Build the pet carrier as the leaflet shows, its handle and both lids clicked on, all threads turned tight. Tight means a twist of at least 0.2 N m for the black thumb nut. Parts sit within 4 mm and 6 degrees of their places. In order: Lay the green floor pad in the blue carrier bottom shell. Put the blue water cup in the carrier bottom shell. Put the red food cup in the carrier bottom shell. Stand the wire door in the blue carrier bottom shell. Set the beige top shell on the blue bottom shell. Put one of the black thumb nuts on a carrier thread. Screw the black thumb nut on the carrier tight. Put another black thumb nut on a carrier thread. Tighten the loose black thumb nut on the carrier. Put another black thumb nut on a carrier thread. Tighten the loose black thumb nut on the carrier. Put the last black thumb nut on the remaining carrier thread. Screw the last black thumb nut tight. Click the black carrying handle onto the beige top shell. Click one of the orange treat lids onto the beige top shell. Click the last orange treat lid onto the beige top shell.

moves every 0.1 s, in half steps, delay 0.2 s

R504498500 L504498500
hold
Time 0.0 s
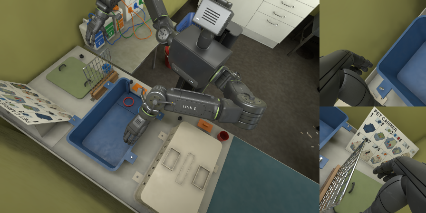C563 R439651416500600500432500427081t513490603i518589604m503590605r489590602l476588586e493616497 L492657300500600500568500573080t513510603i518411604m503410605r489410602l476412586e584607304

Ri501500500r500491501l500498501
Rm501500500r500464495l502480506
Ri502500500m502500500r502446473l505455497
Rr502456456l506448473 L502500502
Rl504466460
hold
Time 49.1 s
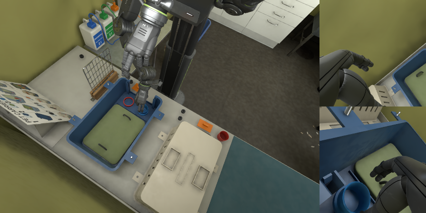C563 R500705354501600501473501404067t513499604i520579605m506579605r492534555l482533550e468647441 L493587327500600500551500586080t513511603i520411604m505410605r491467556l482467550e579529358

hold
hold
hold
hold
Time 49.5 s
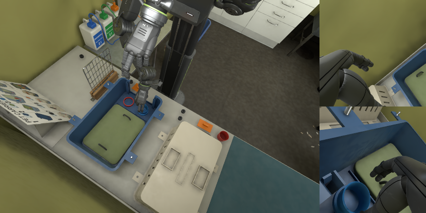C563 R500705354501600501473501404067t513499604i520579605m506579605r492534555l482533550e468647441 L493587327500600500551500586080t513511603i520411604m505410605r491467556l482467550e579529359

hold
L500500500e499512490
Le499516488
hold
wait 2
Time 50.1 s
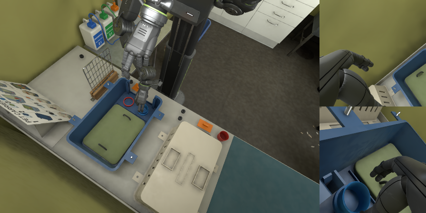C563 R500705354501600501473501404067t513499604i520579605m506579605r492534555l482533550e468647441 L492587327500600500551500586080t513511603i520411604m505410605r491467556l482467550e579531357

hold
hold
hold
L500498504
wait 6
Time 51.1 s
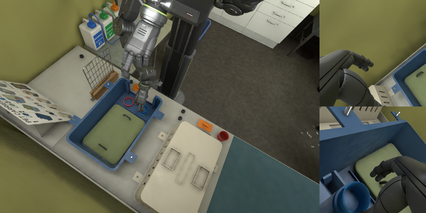C563 R500705354501600501473501404067t513499604i520579605m506579605r492534555l482533550e468647441 L492587327500600500551500586080t513511603i520411604m505410605r491467556l482467550e579531357

L500500502
L498504506502502500500
L493510513504506500500
L485518521506510500500e493522480
L478528530510516499500e490534473
L473536538514522501500e490548465
L467542548518528503500e489558461
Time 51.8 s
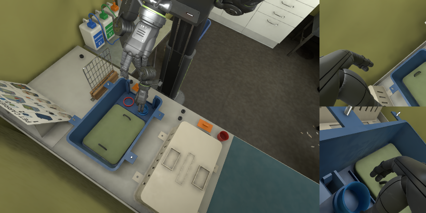C563 R500705354501600501473501404067t513499604i520579605m506579605r492534555l482533550e468647441 L491589329500600503554498584080t513511603i520411604m505410605r491467556l482467550e578533355

L464546557522532506500e489572457
L462548561525536508500e491584455
L464548565527538512500e491598453
L466544564529540516500e495610454
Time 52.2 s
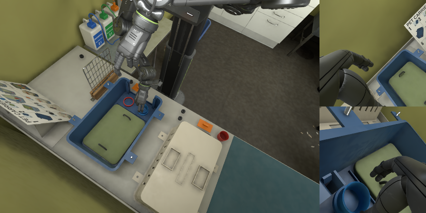C563 R500705354501600501473501404067t513499604i520579605m506579605r492534555l482533550e468647441 L485597337500599513566490574080t513511603i520411604m505410605r491467556l482467550e576544348

L470542560531538520500e499626456
L477538552532536524500e505638462
L485534537532534528500e514644471
Re498504498 L495532520530530534500e523652480
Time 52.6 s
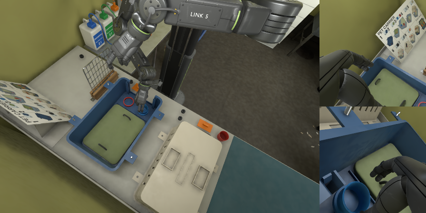C563 R499705354501600501473501404067t513499604i520579605m506579605r492534555l482533550e468647441 L479605349496595532584486553080t513511603i520411604m505410605r491467556l482467550e576563341

L506532502529522536500e530656492
L521534483527514538500e542660505
L537544461523506539500e554662520
R502498502 L556556442519498539500e565660536
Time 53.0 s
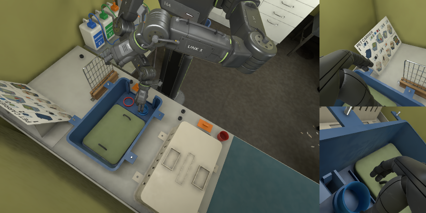C563 R499705354501600501473501404067t513499604i520579605m506579605r492534555l482533550e468647441 L478610351484586548592496538080t513511603i520411604m505410605r491467556l482467550e581588339

L575572425514490535500e574654551
L596586413508484532500e583642564
L618602406504478524500e590628578
L642616404497472516500e596612588
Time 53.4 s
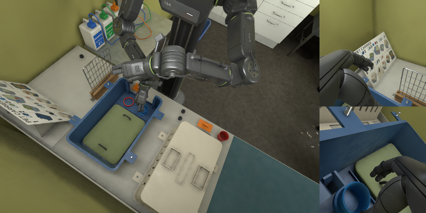C563 R500705354501600501473501404067t513499604i520579605m506579605r492534555l482533550e468647441 L486618341468577555591510540080t513511603i520411604m505410605r491467556l482467550e593613346

L662626411493468509500e601594597
L683630419488466501500e605576603
L700630432483466491500e605556605
L715626447481468483500e603536605
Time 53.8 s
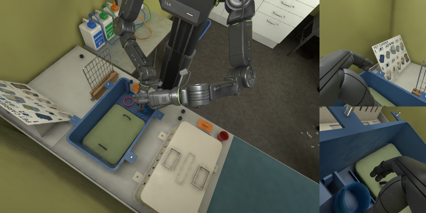C563 R500705354501600501473501404067t513499604i520579605m506579605r492534555l482533550e468647441 L509637325452573548582520553080t513511603i520411604m505410605r491467556l482467550e610630361

L724616461478470475500e601518603
L727602476478474469500e597502598
L724584489478478465500e590488590
L718566497477484461500e584476582
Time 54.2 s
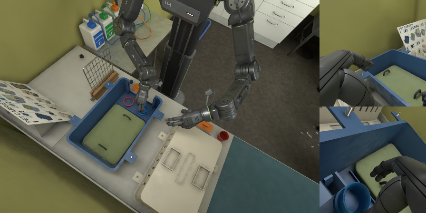C563 R500705354501600501473501404067t513499604i520579605m506579605r492534555l482533550e468647441 L545658315451582530573520566080t513511603i520411604m505410605r491467556l482467550e627635379

L709548506479488459500e577468573
L693532511479492459500e569462565
L677518514481494461500e562458556
L657506515483496463500e553456548
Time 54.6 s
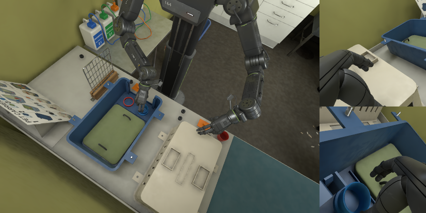C563 R500705354501600501473501404067t513499604i520579605m506579605r492534555l482533550e468647441 L586670313469594513569513571080t513511603i520411604m505410605r491467556l482467550e641631393

L637498515486500465500e545456539
L615492514488502469500e536458530
L595488514492502472500e530464524
L575488511494502476500e523470516
